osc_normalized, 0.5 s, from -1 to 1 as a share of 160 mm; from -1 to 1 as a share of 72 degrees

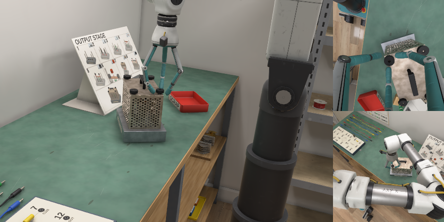R 373 -226 175, 0 0 -100, 97 -26 0, 37, tips 0 -25 199, 22 12 199, -21 13 199. Base. Camera 8 906 560, 27 -89 -36, -94 -32 9

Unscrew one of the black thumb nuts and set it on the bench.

[0.001, -0.001, 0.001, 0.000, 0.006, -0.810, 0.56, 0.000, 0.000, 0.000, 0.000, 0.000, 0.000, 0.000, 0.000, 0.000, 0.000, 0.000, 0.000]
